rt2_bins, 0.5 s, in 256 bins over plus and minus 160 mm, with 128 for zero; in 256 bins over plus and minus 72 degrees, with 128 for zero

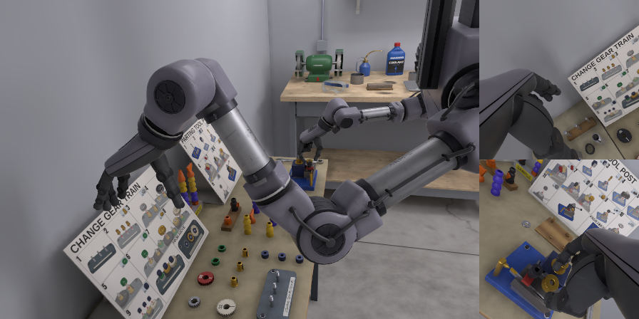R 408 -420 100, 0 0 -100, 99 11 0, 20, tips 15 22 124, 23 70 125, 5 44 70, -11 40 63, -27 37 56. L 593 425 437, 0 0 -100, -100 0 0, 96, tips 15 12 123, 26 -105 124, 5 -106 125, -16 -106 122, -40 -102 103. Base. Camera 272 868 759, 28 -85 -45, -96 -28 -8

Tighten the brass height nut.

0 128 128 152 128 128 128 207 128 128 128 128 127 128 128 128 129 128 128 129 128 128 129 128 128 128 128 128 128 0 128 128 128 128 128 128 128 128 128 128 128 128 128 128 128 128 128 128
